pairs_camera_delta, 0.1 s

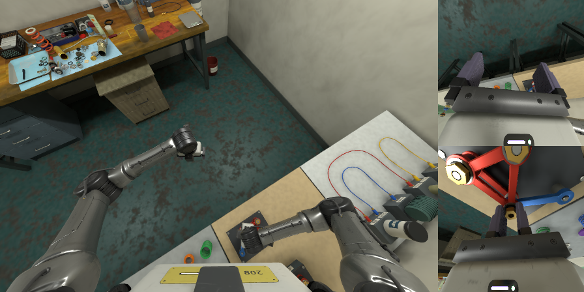R 130 435 739, 0 37 93, -9 93 -36, 21. L -124 43 695, 0 37 93, 100 -1 0, 94. Base. Camera 928, 0 -37 -93

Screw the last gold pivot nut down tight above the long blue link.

R: position x=+0 y=+0 z=+0 rotation rx=+0.0 ry=+0.0 rz=+0.1 grip=-8 | L: position x=+0 y=+0 z=+0 | base forward=+0 left=+0 turn_left=+0.0
